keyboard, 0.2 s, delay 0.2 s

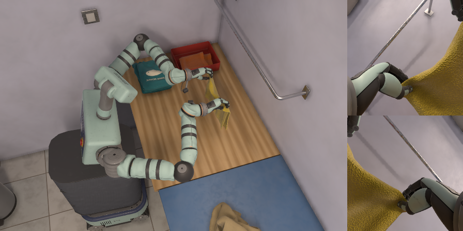R 246 1213 904, 69 69 21, 66 -72 20, 3, tips 13 33 103, 17 49 104, 4 48 104. L 187 1214 1100, 69 69 21, -66 72 -20, 4, tips 13 -32 103, 18 -48 104, 4 -49 104. Base. Camera 2265, 0 82 57, 100 0 0

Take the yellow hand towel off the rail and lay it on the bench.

R> d3 f14 w3 j1 x3 L> d3 f13 w2 j1 x4
